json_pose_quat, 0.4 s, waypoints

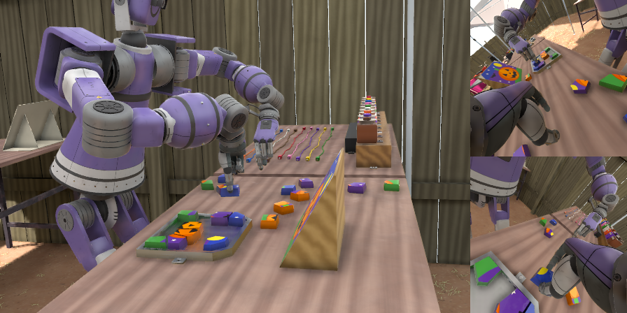R 353 -14 930, 1 0 -100, -45 89 -1, 16, tips 15 25 124, 15 68 125, 6 45 63, -10 42 56. L 294 294 916, 0 0 -100, -26 96 0, 27, tips 15 -18 124, 16 -76 125, 6 -44 74, -10 -40 66. Base. Camera 976 -1073 1252, -49 85 -20, 87 49 -6
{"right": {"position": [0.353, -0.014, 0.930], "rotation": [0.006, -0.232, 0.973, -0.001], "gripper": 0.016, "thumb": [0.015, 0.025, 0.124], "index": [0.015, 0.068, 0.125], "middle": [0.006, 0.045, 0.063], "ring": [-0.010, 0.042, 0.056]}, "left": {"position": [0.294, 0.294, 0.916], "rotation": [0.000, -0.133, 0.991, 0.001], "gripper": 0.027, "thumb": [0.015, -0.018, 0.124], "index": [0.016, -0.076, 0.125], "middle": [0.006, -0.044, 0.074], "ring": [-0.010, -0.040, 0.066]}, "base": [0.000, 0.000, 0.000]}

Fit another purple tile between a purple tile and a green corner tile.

{"right": {"position": [0.358, -0.070, 0.929], "rotation": [0.003, -0.490, 0.871, 0.003], "gripper": 0.001, "thumb": [0.016, 0.035, 0.121], "index": [0.017, 0.058, 0.123], "middle": [0.007, 0.045, 0.063], "ring": [-0.010, 0.043, 0.056]}, "left": {"position": [0.325, 0.296, 0.909], "rotation": [0.000, 0.100, 0.995, 0.000]}}
